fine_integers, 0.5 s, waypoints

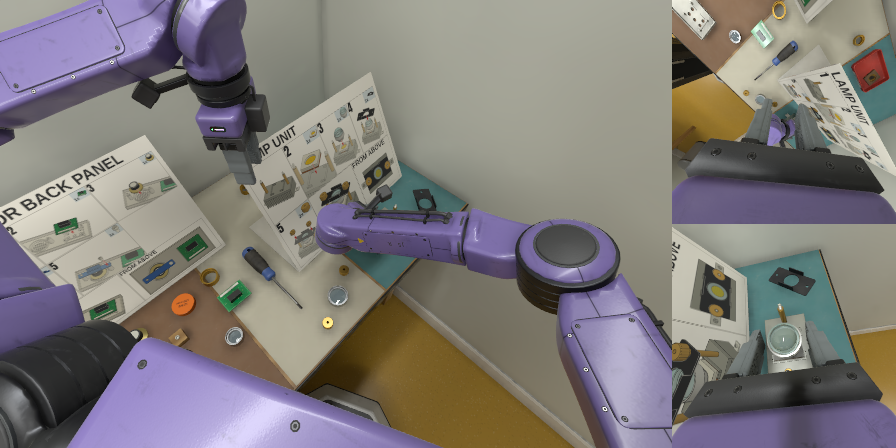R 556 45 72, 70 -34 -63, -44 -90 0, 58. L 396 256 334, -1 0 -100, 96 26 -1, 34. Base. Head 18 56. Camera 118 22 674, 53 17 -83, 31 -95 0
55641,4476,7158,26032,-6056,12429,5825,39622,25600,33371,-19020,-24918,87,3412,0,0,0,3164,9764

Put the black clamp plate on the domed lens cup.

53575,5215,10679,26286,-5563,12537,5825,39610,25589,33384,-19021,-24919,83,3412,1,-1,-1,3162,9763
